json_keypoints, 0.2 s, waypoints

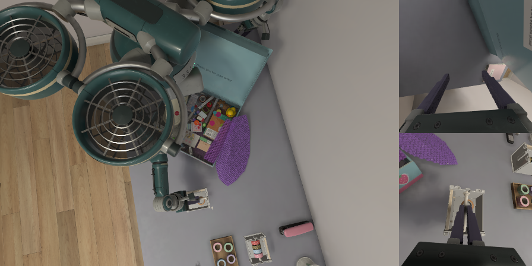R 411 -371 59, 47 27 -84, 67 -73 15, 6. L 167 315 204, -37 -31 -88, -37 -82 44, 80. Camera 356 -269 1111, -10 15 -98, 84 54 0
{"right": {"points": [353.6, -403.1, 159.3, 401.9, -361.6, 56.7, 419.4, -380.6, 60.6]}, "left": {"points": [212.1, 351.2, 309.2, 149.2, 273.5, 226.1, 185.7, 355.5, 182.0]}}

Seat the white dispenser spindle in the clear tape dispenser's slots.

{"right": {"points": [353.9, -403.5, 153.4, 403.1, -363.0, 51.0, 418.8, -380.1, 54.5]}, "left": {"points": [211.0, 351.0, 309.8, 148.9, 273.5, 225.8, 186.0, 355.5, 182.3]}}
